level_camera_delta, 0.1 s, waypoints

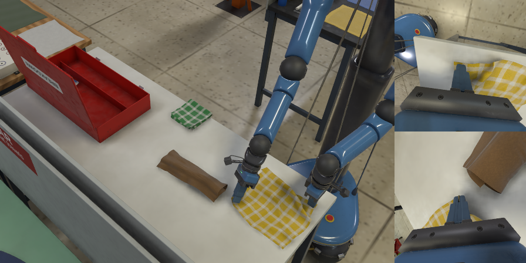R 178 1281 888, -33 83 -44, -22 39 89, 2. L 461 1290 879, 0 100 0, -68 0 -74, 0. Base. Camera 1305, 2 72 69, 100 -3 0

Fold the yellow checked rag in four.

R500500500500500500501 L503503501 B500500500
